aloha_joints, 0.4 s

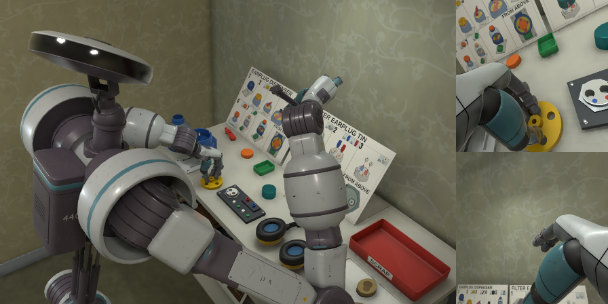R joints 56 35 -18 134 40 -71 71, 641 -71 561, 40 74 -55, 89 -15 43, 119, tips 21 -14 152, 30 130 154, 6 130 155. L joints 43 67 -57 118 24 -62 72, 578 343 33, -1 -1 -100, -98 -20 1, 17, tips 21 -35 154, 34 -74 154, 9 -70 154. Torso joints 534. Camera -253 -874 1193, 49 65 -58, 80 -60 0
[0.743, 1.165, -0.993, 2.062, 0.413, -1.083, 1.262, 0.14, 0.021, -0.035, 0.154, 0.034, -0.074, 0.154, 0.009, -0.070, 0.154, 0.983, 0.603, -0.310, 2.331, 0.703, -1.235, 1.233, 1.00, 0.021, -0.014, 0.152, 0.030, 0.130, 0.154, 0.006, 0.130, 0.155, 0.534]

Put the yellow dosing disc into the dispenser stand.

[0.748, 1.173, -0.986, 2.080, 0.415, -1.100, 1.261, 0.00, 0.023, -0.051, 0.149, 0.032, -0.067, 0.152, 0.008, -0.062, 0.151, 0.983, 0.603, -0.309, 2.331, 0.703, -1.235, 1.233, 1.00, 0.021, -0.014, 0.152, 0.030, 0.130, 0.154, 0.006, 0.130, 0.155, 0.534]
